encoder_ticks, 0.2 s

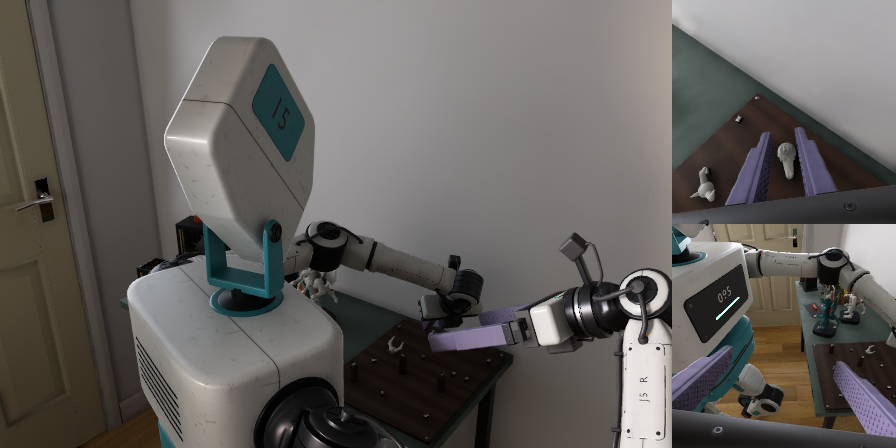R joints 67 58 -30 104 -37 96 -34, 335 -161 1072, -28 83 -48, 96 22 -18, 128. L joints 92 5 -114 52 -114 90 115, 655 226 779, 28 62 -73, 91 -42 0, 29. Torso joints 226. Camera -231 -671 1533, 52 77 -37, 83 -56 -1
2812,2708,1701,3226,1623,3136,1662,128,3091,2110,757,2641,755,3070,3360,29,226

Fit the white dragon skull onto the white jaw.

2812,2708,1701,3226,1623,3136,1662,128,3073,2098,750,2619,748,3063,3366,42,226
